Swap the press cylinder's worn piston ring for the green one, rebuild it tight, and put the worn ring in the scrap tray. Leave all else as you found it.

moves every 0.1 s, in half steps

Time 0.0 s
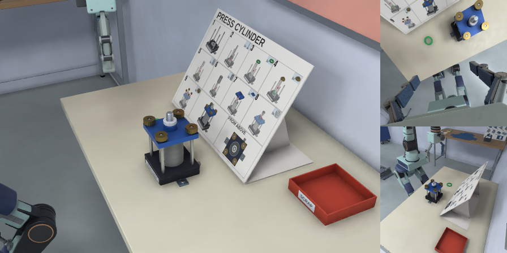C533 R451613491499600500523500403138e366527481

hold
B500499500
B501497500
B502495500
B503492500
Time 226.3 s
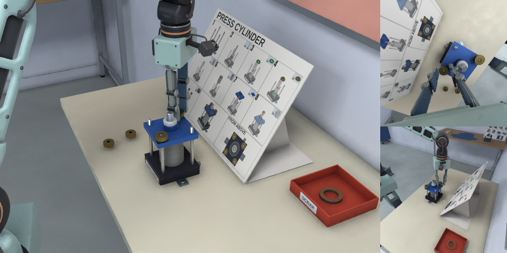C533 R492638475499600499473499404034e443539408

R500500500500382500500
R500500500500382500500
R500500500500384500500
R500500500500382500500
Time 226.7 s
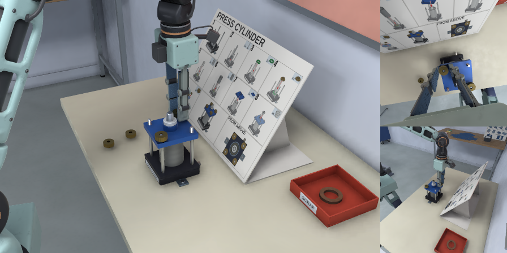C533 R492638475499600500558500418034e447539405

R500500500500382500500
R500500500500382500500
R500500500500382500500
R500500500500382500500
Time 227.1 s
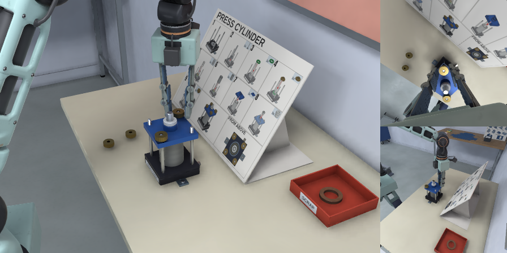C533 R491638475499600500600501494034e451540402

R500500500500382500500e514502494
R500500500500382500500
R500500500500384500500
R500500500500382500500
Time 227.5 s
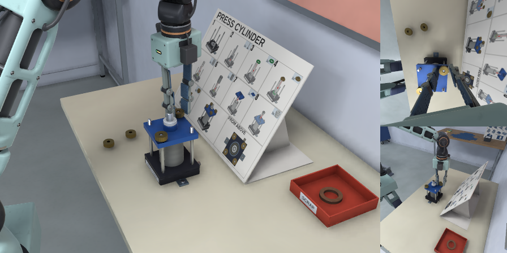C533 R491638475499600500567501574034e454540400

R500500500500384500500
R500502500500382500500
R500500500501382499500
R500500500501380499500
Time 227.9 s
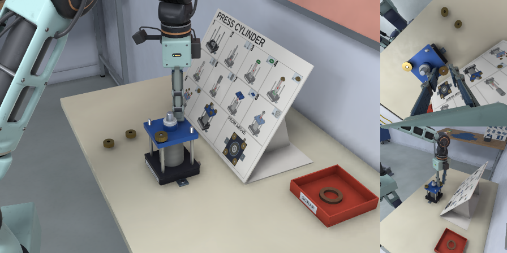C533 R492638475499600500484500599034e459542398

R500500500500390500500
R500502500499432501500
R500500500500476500500
hold
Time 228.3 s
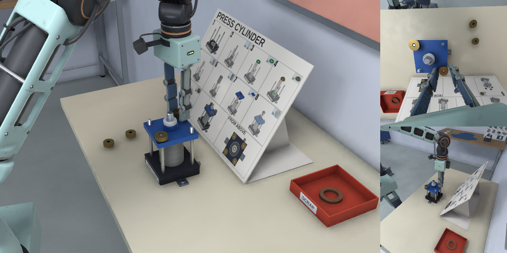C533 R492638475499600500436500577034e462543396

hold
R500500500500502500466
hold
R499500501
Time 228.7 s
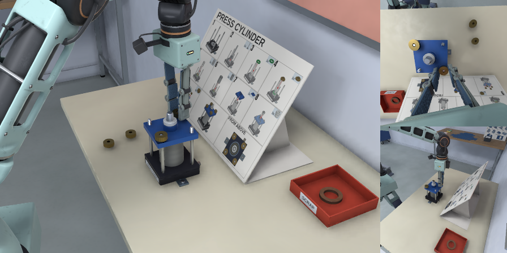C533 R491637475499600500437500577027e462543396

hold
hold
hold
R500500500500508500500
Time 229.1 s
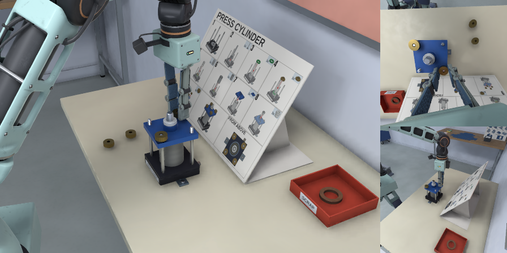C533 R491637475499600500437500578026e462543396

R500500500500548500500
R500500500500592500500
R500500500500614500500
R500500500501618501500
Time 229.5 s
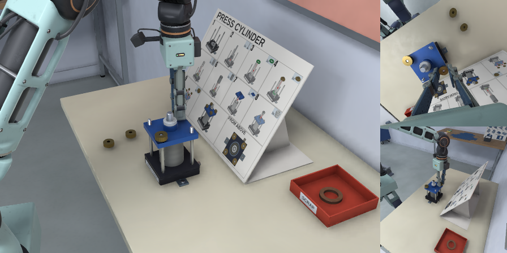C533 R491638475499600500490500599026e459542398

R500500500501618501500
R500500500500618500500
R500500500500620500500
R500500500500618500500
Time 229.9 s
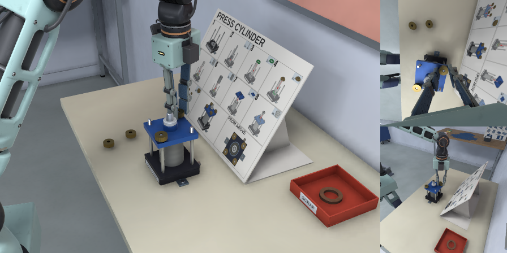C533 R491638475499600500572501569026e454540400

R500500500499616501500
R500500500499618501500
R500500500499618501500
R500500500500618500500
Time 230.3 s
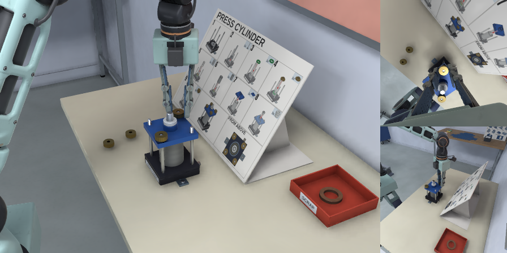C533 R491638475499600500600501499026e450540403

R500500500500616500500
R500500500500618500500
R501500501500618500500
R501500501500618500500
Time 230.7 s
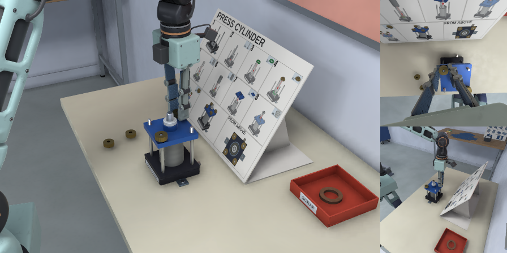C533 R491638475499600500562500422026e446539406

R501500501500618500500
R500500500500616500500
R500500500500618500500
R501500501500618500500
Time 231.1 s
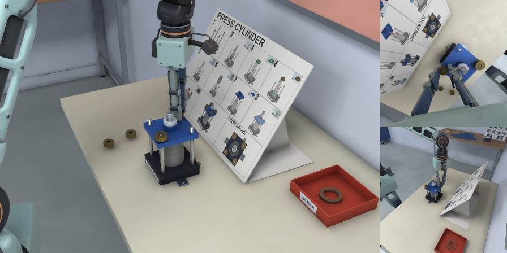C533 R491638475499600499467499406026e443539408

R501500501500616500500
R501500501500618500500
R500500500500618500500
R500500500500610500500
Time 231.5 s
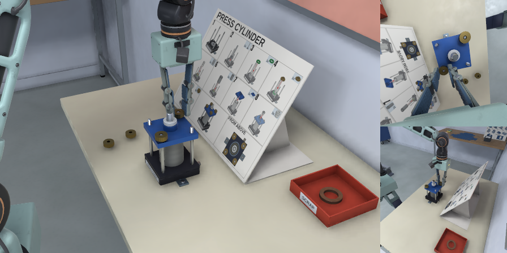C533 R492638475499600499406499466026e439540411

R500500500500570500500
R500500500500528500500
R501500499
hold
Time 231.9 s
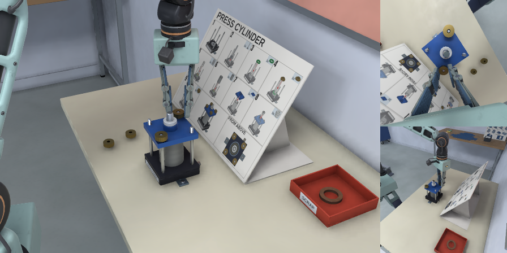C533 R492638475499600499400499495027e438540412

R501500499500502500510
hold
hold
hold
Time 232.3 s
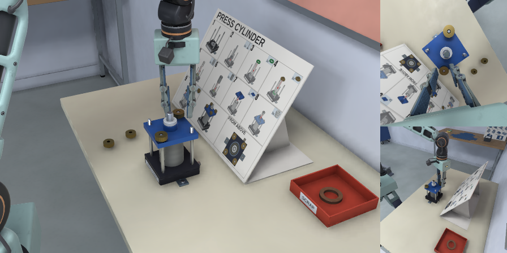C533 R492638475499600500400499496037e438540412

R499496501500498500500
R500486500500484500500
R500472500500464500500
R500464500500440500500
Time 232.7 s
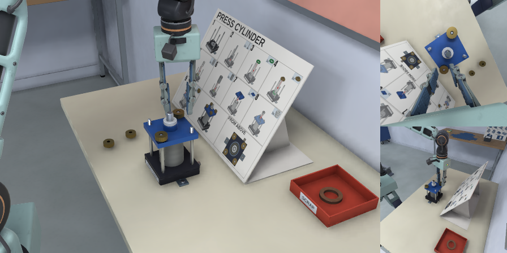C533 R492635475499600500401499483037e438539410

R497462503500422500500
R489468509500414500500
R479476513500414500500
R473488519500412500500
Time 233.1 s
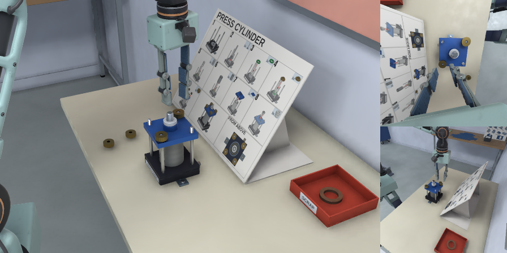C533 R489628477499600500430499429037e439538408

R468498522500412500500
R466508523500414500500
R466512523500414500500
R468514522500414500500
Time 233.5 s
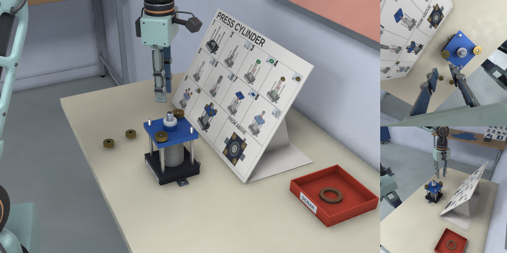C533 R482629482499600500489499401037e439538408

R469516520500414500500
R471518522500414500500
R471522522500412500500
R472522520500414500500e502506510
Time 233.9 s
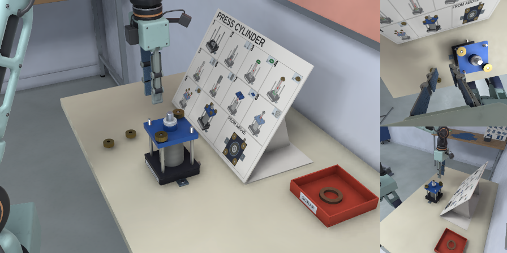C533 R476633486500600499552500415037e441539409

R471522519500412500500
R471524519500412500500
R475526517500414500500
R475526517500414500500
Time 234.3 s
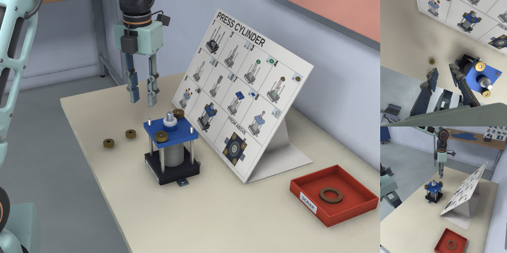C533 R469638490500600499594500465037e442541411

R476528516500414500500
R476530516500414500500
R479530516500414500500
R480532515500414500500
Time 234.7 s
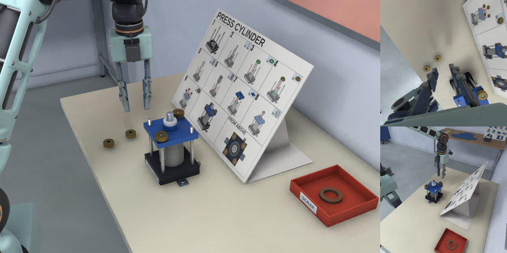C533 R464644494500600499595501530037e445543414

R480534515500414500500
R482534513500412500500
R485536510501414501500
R487538507501416501500
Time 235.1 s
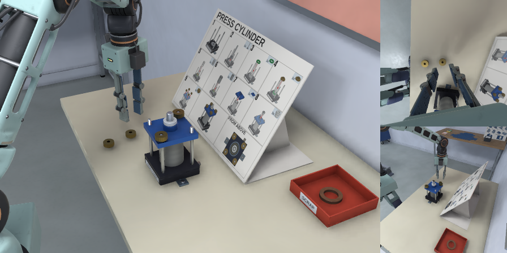C533 R460652496499600499557501582037e450547416

R492538506500424500500
R493536504500452500500
R497530503
R499516501
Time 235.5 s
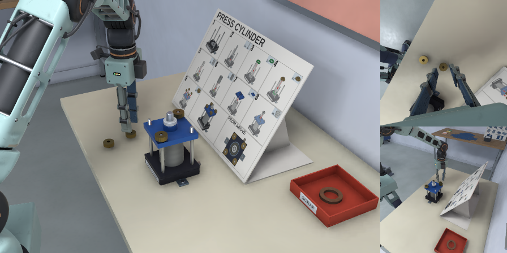C533 R459660497499600500523501597037e454550418

hold
hold
hold
R500516500
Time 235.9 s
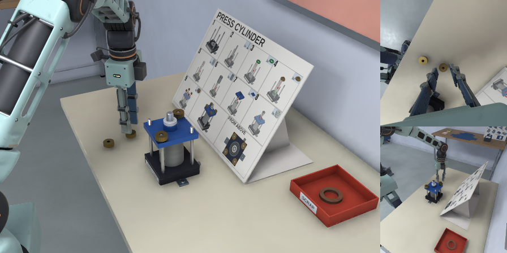C533 R459660497499600500524500597037e454551419

R500530497499500499500
R500530497
R500520500
R500510500
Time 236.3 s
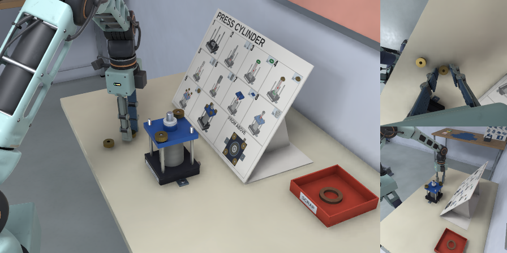C533 R458666497500600499524501597037e454553421

R500504500
hold
R500500500500500500463
hold
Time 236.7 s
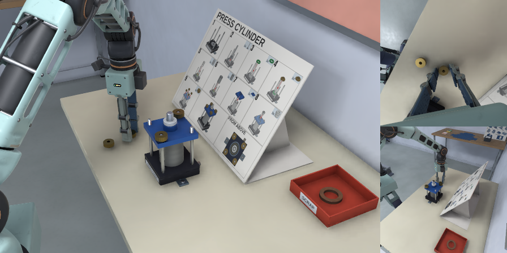C533 R458666497500600499524501597033e454553421

R500500500
hold
hold
hold
